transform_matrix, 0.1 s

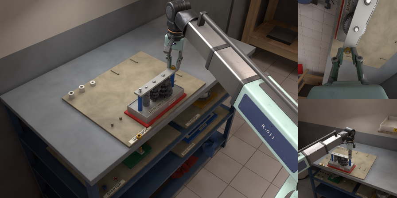R 701 -238 162, 0 0 -100, 92 39 0, 24. Base. Camera 125 540 826, 50 -55 -66, -73 -68 1
matrix: -0.385 0.923 0.000 0.701 0.923 0.385 0.001 -0.238 0.001 0.001 -1.000 0.162; gripper: 0.024
base: 0.000 0.000 0.000

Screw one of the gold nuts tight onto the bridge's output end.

matrix: -0.425 0.905 0.000 0.701 0.905 0.425 0.001 -0.238 0.001 0.001 -1.000 0.162
